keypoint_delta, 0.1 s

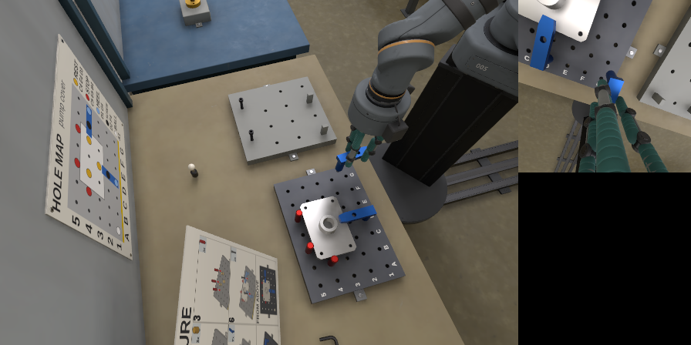R 201 629 379, -3 100 -4, -99 -3 16, 33. Base. Camera 1606, -4 88 47, 100 4 0

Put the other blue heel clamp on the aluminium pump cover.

R467495482468499498539501505 B500500500
